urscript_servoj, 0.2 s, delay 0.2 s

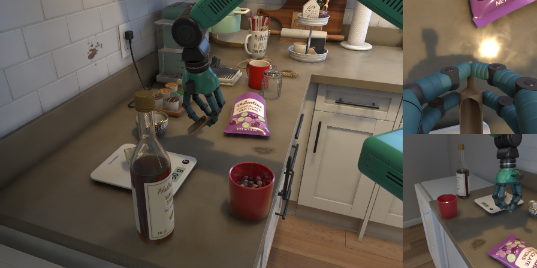R joints -39 53 78 -16 53 -164, 538 315 1003, 9 -21 -97, -84 -55 4, 0, tips 19 -5 145, 18 7 145, -18 19 146, -18 -18 146. Torso joints 927. Camera -212 669 1419, 79 -36 -49, -41 -91 0
servoj([-0.6799, 0.9309, 1.3644, -0.2780, 0.9266, -2.8698])
rq_move(255)
set_thumb([0.019, -0.005, 0.145])
set_index([0.018, 0.007, 0.145])
set_middle([-0.018, 0.019, 0.146])
set_ring([-0.018, -0.018, 0.146])
set_torso([0.927])

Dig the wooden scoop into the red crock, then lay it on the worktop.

servoj([-0.7497, 0.8752, 1.3738, -0.2389, 1.0985, -2.4341])
set_thumb([0.018, 0.003, 0.142])
set_index([0.018, -0.004, 0.140])
set_middle([-0.018, 0.004, 0.141])
set_ring([-0.018, -0.003, 0.140])
